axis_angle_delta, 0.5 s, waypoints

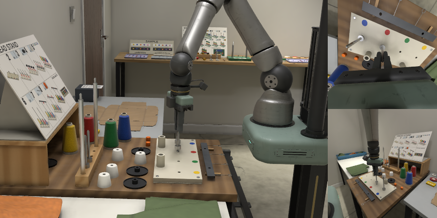R 396 115 911, 0 0 -100, -44 90 0, 7. Camera 442 1478 1353, 1 -96 -27, -100 -1 2

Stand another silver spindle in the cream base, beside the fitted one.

position: 0.0 -0.1 -1.0; rotation: -0.46 -0.15 -0.88 0.1; gripper: 0.0
